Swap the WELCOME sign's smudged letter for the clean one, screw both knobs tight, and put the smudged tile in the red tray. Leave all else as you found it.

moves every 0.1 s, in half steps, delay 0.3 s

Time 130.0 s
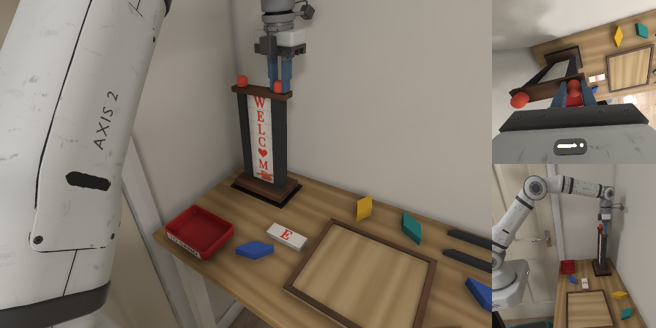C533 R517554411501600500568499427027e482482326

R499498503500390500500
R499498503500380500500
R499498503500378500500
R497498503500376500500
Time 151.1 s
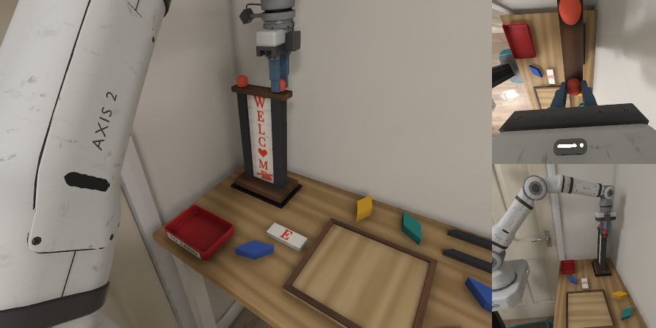C533 R517554411501600499550500587027e482482326

R500500500500386500500
R500500500500402500500
R500500500500428500500
R500500500500450500510
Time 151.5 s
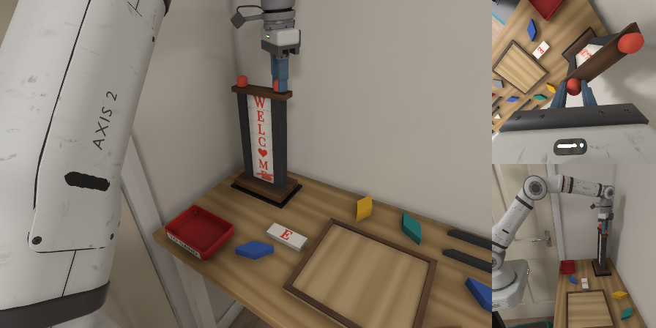C533 R517554411501600500464501593027e482482326

R500500500500474500508
hold
hold
hold
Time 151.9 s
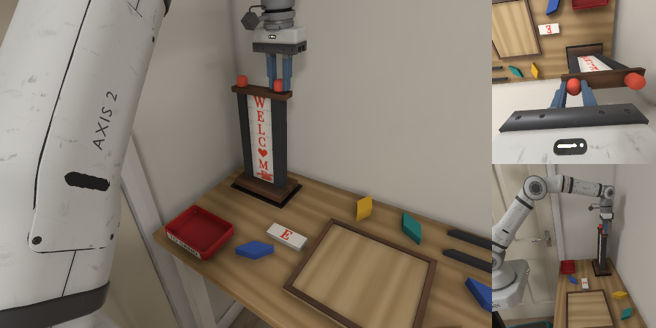C533 R517553411500600500421501561027e482482326

hold
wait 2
R499498498500548500500
R499498498500596500500
R498498501500620500500
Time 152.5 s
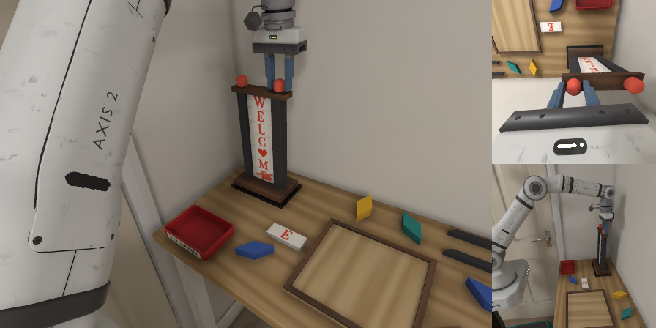C533 R517554411500600500418501558035e482482326

R498500501498622501500
R500500500498622501500
R500500500500622500500
R500498500500622500500
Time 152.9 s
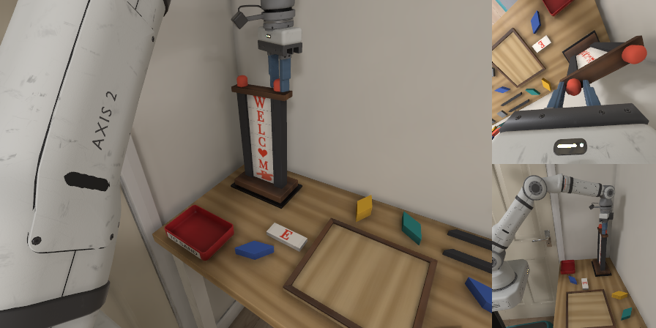C533 R517553411500600500458500591035e482482326

R499498498500624500500
R500500500500624500500
R500500500500622500500
R500500500500622500500
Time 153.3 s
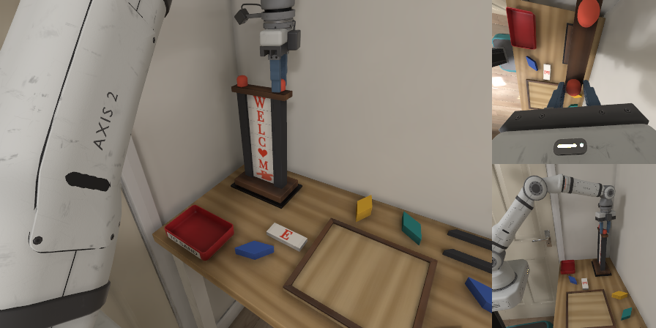C533 R517553411500600499551501586035e482482326

R500500500500624500500
R500500500500624500500
R499498498500622500500
R499500498500622500500
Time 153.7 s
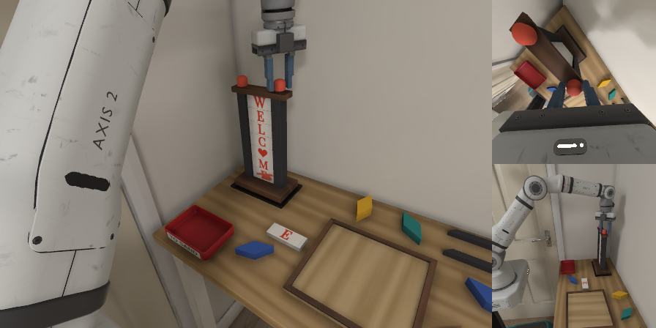C533 R517553411500600500598500518035e482482326

R500500500500622500500
R500500500500624500500
R500500500500624500500
R500498500500622500500
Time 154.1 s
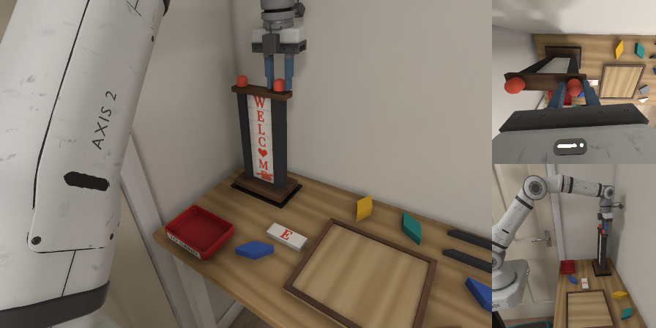C533 R517553411501600500577499437035e482482326

R500498500500622500500
R500500500500622500500
R499500498500624500500
R499500498500624500500
